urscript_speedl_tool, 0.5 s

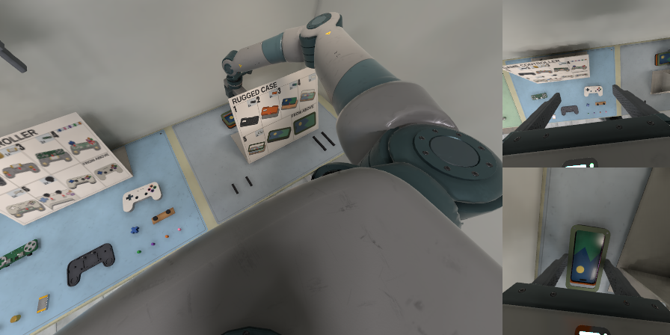R -71 663 656, -1 100 -1, 57 0 -82, 87. L -575 231 334, 0 100 0, 85 0 52, 128. Base. Head -32 63. Camera 699, 0 89 45, 100 0 0

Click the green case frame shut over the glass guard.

speedl(in_tool([0.000, 0.000, -0.001, 0.00, 0.00, 0.00]), a=5) # right
rq_move(101) # right
speedl(in_tool([0.000, 0.000, 0.000, 0.00, 0.00, 0.00]), a=5) # left
rq_move(0) # left
set_base([0.000, 0.000, 0.000])
set_head([0.00, 0.00])
